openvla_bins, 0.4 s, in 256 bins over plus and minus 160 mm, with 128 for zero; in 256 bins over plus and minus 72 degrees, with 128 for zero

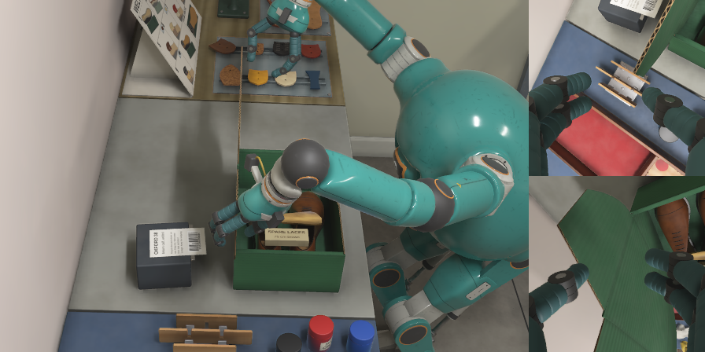R 2 -244 1642, -44 82 38, 85 51 -12, 48, tips 0 -33 146, 12 32 146, -12 32 147. L -48 96 1294, -46 49 74, 83 -7 56, 44, tips 0 31 146, 12 -30 147, -12 -30 147. Base. Camera 1231, 5 -74 -67

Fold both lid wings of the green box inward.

98 104 141 139 127 102 98 128 128 128 128 128 128 128 128 128 128 128 128 128 128 128 88 128 128 128 128 128 128 128 128 128 128 128 128
